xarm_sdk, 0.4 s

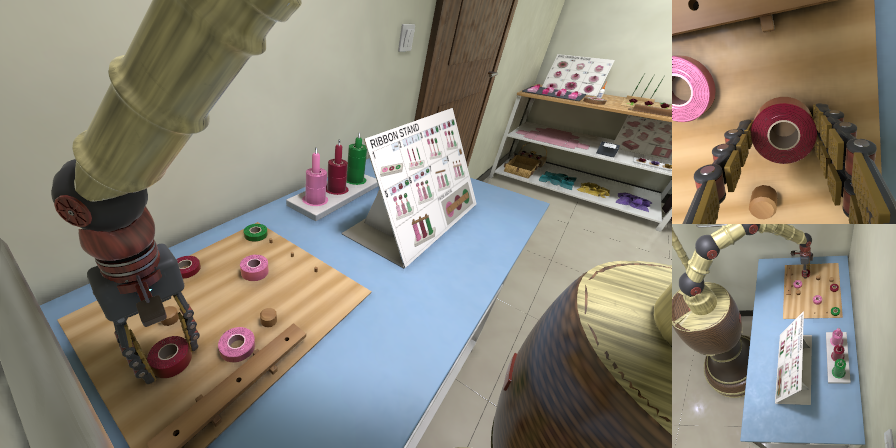R 654 301 811, -1 -1 -100, 25 97 -1, 56. Base. Camera 288 416 1262, 44 -70 -55, -83 -56 5
arm.set_servo_cartesian([653.7, 300.6, 810.9, -179.6, -0.3, 165.7])
arm.set_gripper_position(359)
base.move(0.0, 0.0, 0.0)

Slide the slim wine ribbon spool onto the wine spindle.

arm.set_servo_cartesian([659.0, 270.3, 876.0, -180.1, -0.1, 165.7])
arm.set_gripper_position(296)
base.move(-0.1, 0.0, 0.0)
